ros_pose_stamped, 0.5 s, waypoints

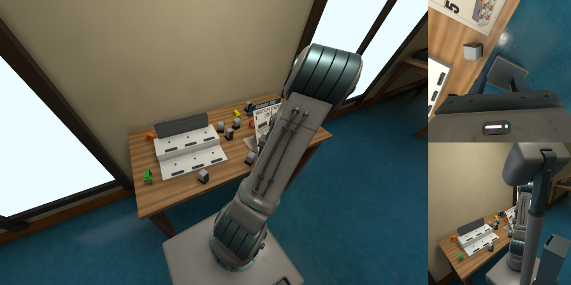R 288 -343 149, -1 1 -100, -84 -54 1, 59. Base. Camera -7 112 786, 59 -32 -74, -47 -88 0
pose: {position: {x: 0.2883, y: -0.3428, z: 0.1493}, orientation: {x: 0.878, y: -0.478, z: -0.008, w: 0.001}}
gripper: {position: 0.0587}
base: {forward: 0.0000, left: 0.0000, turn_left: 0.000}

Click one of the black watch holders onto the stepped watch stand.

pose: {position: {x: 0.3769, y: -0.3330, z: 0.1152}, orientation: {x: 0.817, y: -0.576, z: -0.004, w: 0.001}}
